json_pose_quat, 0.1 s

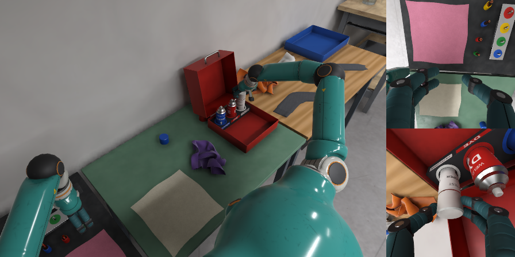R 572 -562 134, 46 -28 -84, 52 86 -1, 36, tips 0 -29 145, 12 24 146, -12 25 147. L 449 336 238, -1 -1 -100, 100 -1 -1, 39, tips 0 29 146, 12 -28 147, -12 -28 147. Base. Camera -44 335 948, 53 -48 -70, -69 -72 -2
{"right": {"position": [0.572, -0.562, 0.134], "rotation": [0.268, 0.255, 0.926, -0.079], "gripper": 0.036, "thumb": [0.000, -0.029, 0.145], "index": [0.012, 0.024, 0.146], "middle": [-0.012, 0.025, 0.147]}, "left": {"position": [0.449, 0.336, 0.238], "rotation": [0.000, -0.709, -0.705, 0.004], "gripper": 0.039, "thumb": [0.000, 0.029, 0.146], "index": [0.012, -0.028, 0.147], "middle": [-0.012, -0.028, 0.147]}, "base": [0.000, 0.000, 0.000]}

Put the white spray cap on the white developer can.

{"right": {"rotation": [0.268, 0.256, 0.926, -0.078], "gripper": 0.021, "thumb": [0.000, -0.011, 0.139], "index": [0.012, 0.011, 0.142], "middle": [-0.012, 0.012, 0.143]}, "left": {"position": [0.449, 0.335, 0.238], "gripper": 0.040}}
